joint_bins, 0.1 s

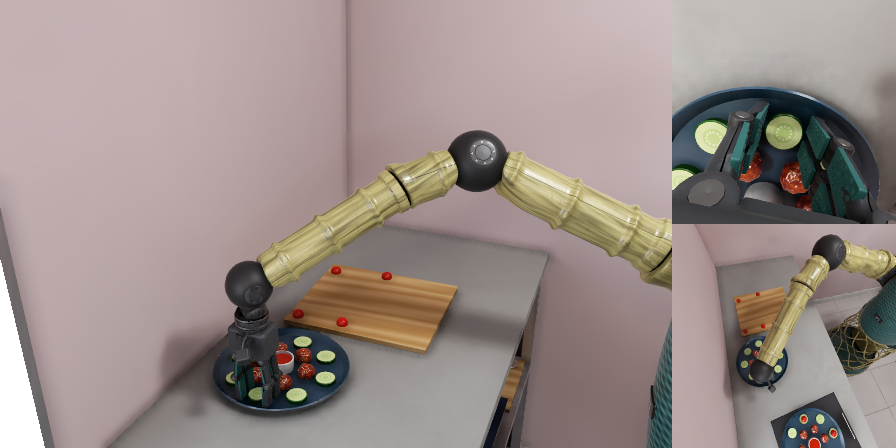R joints 117 0 41 66 -40 -65 -43, 895 79 828, -1 -1 -100, 99 -10 -1, 45. Torso joints 481. Base. Camera 383 1049 1659, 31 -86 -41, -94 -33 -1

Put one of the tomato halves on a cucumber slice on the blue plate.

130 128 128 128 129 126 128 102 128 128 128 128
